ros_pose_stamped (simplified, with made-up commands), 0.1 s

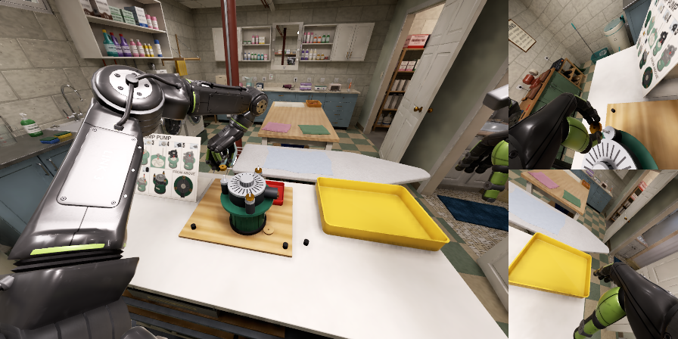R 578 -239 1209, -1 0 -100, 100 -4 -1, 96, tips 15 -12 123, 21 106 124, 4 106 125, -13 107 122, -28 104 102. L 478 358 1129, -1 0 -100, 77 -64 -1, 17, tips 15 -31 124, 24 -61 125, 6 -65 125, -10 -43 56, -22 -42 51. Base. Camera 103 41 1424, 74 39 -55, 47 -88 0
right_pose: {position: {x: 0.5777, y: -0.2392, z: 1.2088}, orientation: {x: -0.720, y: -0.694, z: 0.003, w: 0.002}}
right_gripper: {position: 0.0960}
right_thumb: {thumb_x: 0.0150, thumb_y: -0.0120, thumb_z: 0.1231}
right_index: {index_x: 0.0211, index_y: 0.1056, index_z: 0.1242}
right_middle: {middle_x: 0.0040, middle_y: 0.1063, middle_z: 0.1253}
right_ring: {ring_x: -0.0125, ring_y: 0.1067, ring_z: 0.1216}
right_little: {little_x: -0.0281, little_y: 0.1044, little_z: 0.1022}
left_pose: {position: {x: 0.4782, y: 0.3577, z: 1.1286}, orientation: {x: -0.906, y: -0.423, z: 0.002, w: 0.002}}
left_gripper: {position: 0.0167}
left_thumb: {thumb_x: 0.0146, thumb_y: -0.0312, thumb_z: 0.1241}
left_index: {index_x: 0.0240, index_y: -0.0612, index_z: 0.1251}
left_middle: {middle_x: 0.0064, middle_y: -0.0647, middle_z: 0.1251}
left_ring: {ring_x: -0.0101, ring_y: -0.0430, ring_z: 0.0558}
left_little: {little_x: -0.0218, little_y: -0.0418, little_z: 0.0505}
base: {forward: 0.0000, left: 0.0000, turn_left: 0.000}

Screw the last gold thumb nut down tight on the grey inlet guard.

right_pose: {position: {x: 0.5776, y: -0.2391, z: 1.2089}, orientation: {x: -0.720, y: -0.694, z: 0.003, w: 0.002}}
left_pose: {position: {x: 0.4784, y: 0.3576, z: 1.1236}, orientation: {x: -0.906, y: -0.423, z: 0.002, w: 0.003}}
left_gripper: {position: 0.0014}
left_thumb: {thumb_x: 0.0152, thumb_y: -0.0440, thumb_z: 0.1208}
left_index: {index_x: 0.0227, index_y: -0.0565, index_z: 0.1234}
left_middle: {middle_x: 0.0061, middle_y: -0.0558, middle_z: 0.1213}
left_ring: {ring_x: -0.0104, ring_y: -0.0424, ring_z: 0.0561}
left_little: {little_x: -0.0212, little_y: -0.0414, little_z: 0.0514}
base: {forward: 0.0001, left: 0.0000, turn_left: 0.000}
